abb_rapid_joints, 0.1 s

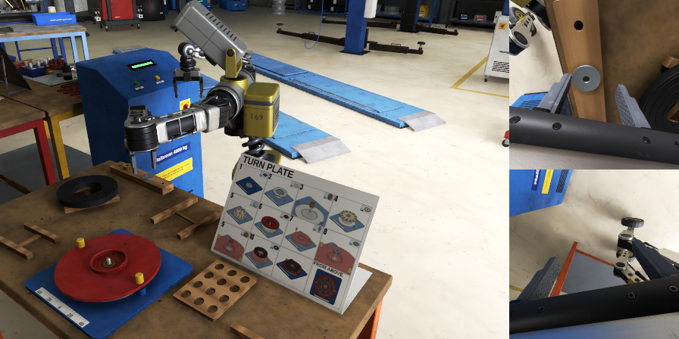R joints 90 77 -72 122 -81 105 -59, 341 -322 182, 1 0 -100, -97 -26 0, 104. L joints 95 66 -101 132 -93 84 23, 322 233 72, 0 1 -100, 69 73 1, 63. Torso joints 412. Base. Camera -359 1551 793, 18 -87 -45, -98 -21 1
T_ROB_R: MoveAbsJ [90.3,77.2,-72.3,122.4,-80.5,105.0,-58.8], vmax, fine, tool0;
T_ROB_R: g_MoveTo 104.4;
T_ROB_L: MoveAbsJ [95.0,65.8,-101.5,132.3,-93.4,83.9,23.3], vmax, fine, tool0;
T_ROB_L: g_MoveTo 63.4;
Set_torso [412.1];
Set_base [0.0,0.0,0.0];

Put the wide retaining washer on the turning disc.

T_ROB_R: MoveAbsJ [92.9,77.4,-75.3,122.4,-80.3,104.3,-58.9], vmax, fine, tool0;
T_ROB_L: MoveAbsJ [95.4,63.4,-102.4,133.0,-93.4,82.9,26.3], vmax, fine, tool0;
Set_torso [413.0];
Set_base [-0.1,0.0,0.0];
